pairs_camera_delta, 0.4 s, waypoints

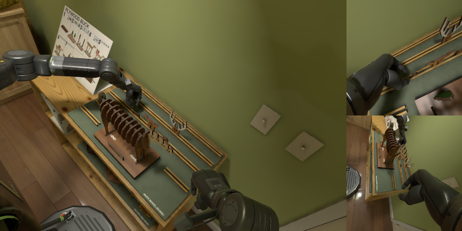R 59 214 552, -14 63 76, -19 -77 60, 5, tips 15 32 125, 16 61 125, 6 44 74, -10 41 66, -21 39 60. L -185 -50 1001, -6 83 55, -68 37 -64, 5, tips 15 -32 124, 16 -61 126, 6 -44 74, -10 -40 66, -21 -39 59. Base. Camera 1703, 14 -63 -76

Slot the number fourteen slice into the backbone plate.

R: position x=+0 y=+0 z=+0 grip=-1 thumb thumb_x=+0 thumb_y=+0 thumb_z=+0 index index_x=+0 index_y=+0 index_z=+0 middle middle_x=+0 middle_y=+0 middle_z=-1 little little_x=+0 little_y=+0 little_z=+0 | L: position x=+13 y=+35 z=+18 rotation rx=-6.5 ry=-3.9 rz=+5.3 grip=+1 thumb thumb_x=+0 thumb_y=+0 thumb_z=+0 index index_x=+0 index_y=+0 index_z=+0 middle middle_x=+0 middle_y=+0 middle_z=+0 ring ring_x=+0 ring_y=+0 ring_z=+0 little little_x=+0 little_y=+0 little_z=+0 | base forward=+0 left=+0 turn_left=+0.0
